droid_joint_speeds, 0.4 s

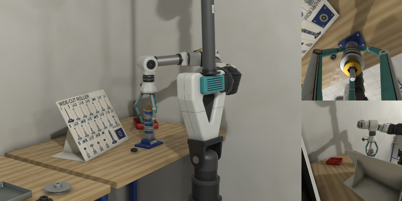R joints 109 44 -100 111 -80 87 28, 447 -114 124, 0 0 -100, -79 -62 0, 49, tips 0 -30 199, 27 16 199, -27 16 199. Torso joints 322. Base. Camera -1041 1406 606, 69 -71 -17, -72 -70 0

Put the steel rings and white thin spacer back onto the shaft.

[-0.01, 0.00, 0.00, 0.00, -0.01, -0.01, 0.00, 0.66, 0.000, -0.066, 0.013, 0.080, 0.049, 0.025, -0.079, 0.048, 0.023, 0.000, 0.000, 0.000, 0.000]
